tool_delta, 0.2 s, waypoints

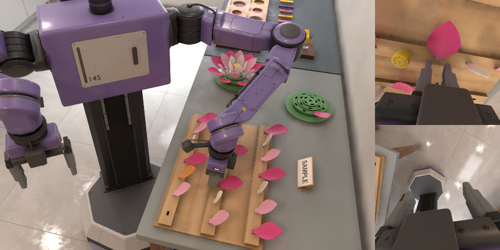R -297 606 460, 0 100 0, -94 0 -35, 94. L 83 802 593, -7 100 2, -24 0 -97, 23. Base. Camera 840, 1 70 71, 100 -1 0

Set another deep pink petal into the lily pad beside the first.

R500500500 L501500509500500500500 B500500500
